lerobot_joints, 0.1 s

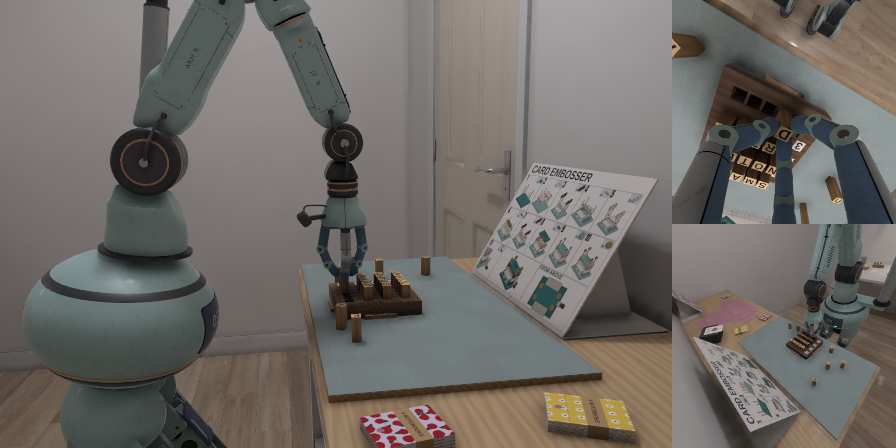R joints -1 16 134 3 22 -89, 320 14 83, -1 2 -100, 4 100 2, 16, tips 0 -15 146, 15 8 146, -14 8 147. Torso joints 269. Base. Camera 189 -1007 364, 11 98 -18, 99 -12 -3
{"j1.pos": -1.4, "j2.pos": 15.5, "j3.pos": 134.4, "j4.pos": 2.7, "j5.pos": 22.3, "j6.pos": -89.0, "grip.pos": 11, "thumb_x.pos": 0.0, "thumb_y.pos": -14.8, "thumb_z.pos": 146.3, "index_x.pos": 14.7, "index_y.pos": 8.3, "index_z.pos": 146.3, "middle_x.pos": -13.7, "middle_y.pos": 8.0, "middle_z.pos": 146.9, "t1.pos": 269.2, "forward.pos": 0.0, "left.pos": 0.0, "turn_left.pos": 0.0}

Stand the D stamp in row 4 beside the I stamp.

{"j1.pos": -1.4, "j2.pos": 16.5, "j3.pos": 134.5, "j4.pos": 2.8, "j5.pos": 21.2, "j6.pos": -89.1, "grip.pos": 0, "thumb_x.pos": 0.0, "thumb_y.pos": -12.5, "thumb_z.pos": 145.3, "index_x.pos": 9.1, "index_y.pos": 5.7, "index_z.pos": 143.8, "middle_x.pos": -9.2, "middle_y.pos": 6.2, "middle_z.pos": 145.2, "t1.pos": 269.2, "forward.pos": -0.2, "left.pos": 0.2, "turn_left.pos": 0.0}
